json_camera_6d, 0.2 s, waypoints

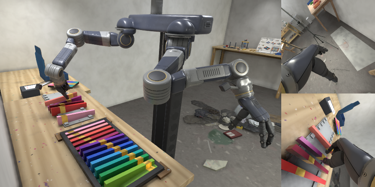R -455 18 1092, 28 76 59, -63 -32 71, 8, tips 15 30 124, 15 63 125, 7 44 74, -10 40 66, -21 39 59. L 380 149 641, -9 92 39, -59 -36 72, 96, tips 15 12 123, 21 -106 124, 4 -106 125, -13 -107 122, -28 -104 102. Base. Camera 1371, 3 -92 -38
{"right": {"position": [-0.455, 0.018, 1.092], "rotation": [-0.725, 0.570, -0.387, -0.628, -0.317, 0.710], "gripper": 0.008, "thumb": [0.015, 0.030, 0.124], "index": [0.015, 0.063, 0.125], "middle": [0.007, 0.044, 0.074], "ring": [-0.010, 0.040, 0.066], "little": [-0.021, 0.039, 0.059]}, "left": {"position": [0.380, 0.149, 0.641], "rotation": [-0.800, 0.171, -0.575, -0.594, -0.363, 0.718], "gripper": 0.096, "thumb": [0.015, 0.012, 0.123], "index": [0.021, -0.106, 0.124], "middle": [0.004, -0.106, 0.125], "ring": [-0.013, -0.107, 0.122], "little": [-0.028, -0.104, 0.102]}, "base": [0.000, 0.000, 0.000]}

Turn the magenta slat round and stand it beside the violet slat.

{"right": {"position": [-0.455, 0.020, 1.092], "rotation": [-0.723, 0.570, -0.390, -0.630, -0.314, 0.710], "gripper": 0.008, "thumb": [0.015, 0.031, 0.125], "index": [0.015, 0.063, 0.125], "middle": [0.006, 0.043, 0.074], "ring": [-0.010, 0.040, 0.066], "little": [-0.021, 0.039, 0.060]}, "left": {"position": [0.380, 0.149, 0.641], "rotation": [-0.800, 0.171, -0.575, -0.594, -0.363, 0.718], "gripper": 0.096, "thumb": [0.015, 0.012, 0.123], "index": [0.021, -0.106, 0.124], "middle": [0.004, -0.106, 0.125], "ring": [-0.013, -0.107, 0.122], "little": [-0.028, -0.104, 0.102]}, "base": [0.000, 0.000, 0.000]}
